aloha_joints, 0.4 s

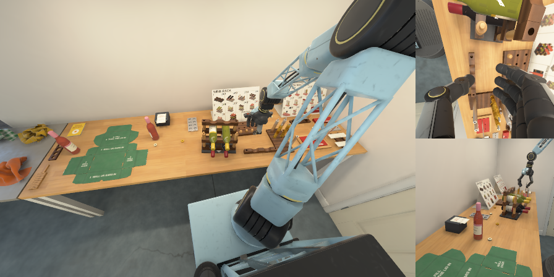R joints 51 23 26 123 -15 29 -4, 555 -260 245, 13 -2 -99, 97 -19 13, 43, tips 0 -34 176, 30 32 178, 0 32 178, -30 31 178. Torso joints 577. Base. Camera 14 185 922, 61 -14 -78, -23 -97 0
[0.889, 0.397, 0.448, 2.152, -0.264, 0.513, -0.071, 0.28, 0.000, -0.034, 0.176, 0.030, 0.032, 0.178, 0.000, 0.032, 0.178, -0.030, 0.031, 0.178, 0.577, 0.000, 0.000, 0.000]

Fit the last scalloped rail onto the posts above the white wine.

[0.955, 0.526, 0.373, 2.106, -0.337, 0.516, -0.184, 0.28, 0.000, -0.034, 0.176, 0.030, 0.032, 0.178, 0.000, 0.032, 0.178, -0.030, 0.032, 0.178, 0.577, 0.000, 0.000, 0.000]
